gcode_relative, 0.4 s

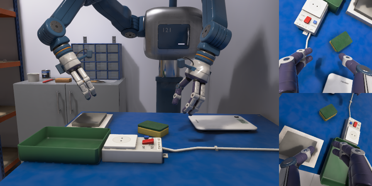R 621 -316 145, 3 50 -87, 90 37 24, 46, tips 0 -38 146, 12 26 147, -12 26 147. L 649 -7 118, 6 -41 -91, -93 -37 10, 69, tips 0 44 146, 12 -42 147, -12 -42 147. Camera 1373 -98 293, -98 -6 -19, -6 100 0

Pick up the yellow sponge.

T1 G91 G1 X41.4 Y22.3 Z-43.8 A8.2 B6.7 C-19.9 S21.4
T1 M100 (thumb) 0.0 15.1 -3.9
T1 M100 (index) 0.0 -13.5 -3.0
T1 M100 (middle) 0.0 -13.5 -3.0
T2 G91 G1 X-23.3 Y-22.9 Z-15.0 A-5.2 B-7.2 C-22.8 S77.1
